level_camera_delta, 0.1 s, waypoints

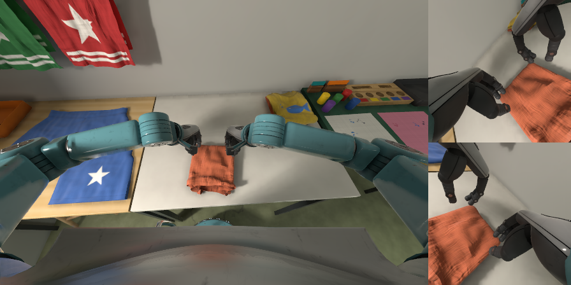R 64 464 269, -9 99 -13, -25 10 96, 23, tips 14 26 125, 23 64 127, 3 65 126. L -72 464 273, 9 99 -13, -27 -10 -96, 24, tips 14 -26 124, 23 -67 127, 4 -65 126. Base. Head 0 57. Camera 1346, 0 84 54, 100 0 0

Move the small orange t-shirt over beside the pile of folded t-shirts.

R500510530500505500517t500493500i498510499m501509500 L500510530500499501516t501507500i498492498m500490499 B500500500 E499500
